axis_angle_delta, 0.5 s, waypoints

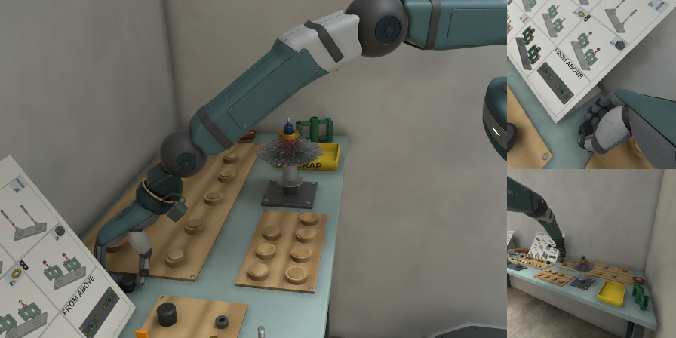R 748 356 17, -2 13 -99, 96 28 1, 26, tips 15 26 124, 24 68 125, 7 67 126. Base. Camera 367 951 533, 22 -87 -44, -97 -22 -5

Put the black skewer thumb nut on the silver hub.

position: 0.0 0.0 -0.3; gripper: 0.5; thumb: 0.1 0.7 -0.2; index: -0.1 -0.5 0.0; middle: -0.1 -0.7 -0.1
base: 0.0 0.0 0.0
